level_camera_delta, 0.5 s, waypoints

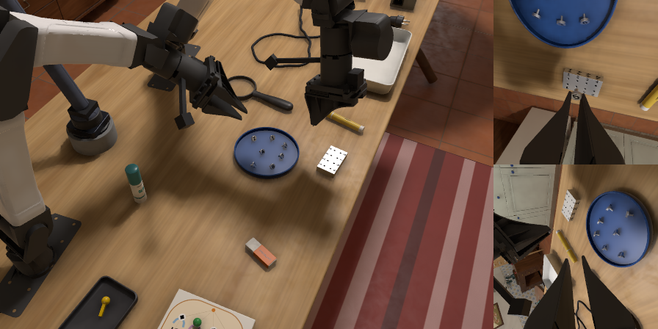R -12 597 627, 81 59 2, -58 79 -17, 15. L 141 629 645, 10 95 -31, 58 20 79, 11. Camera 732, 0 77 64, 100 0 0

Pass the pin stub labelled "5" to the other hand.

R477494425501505527500 L559544492508503478495
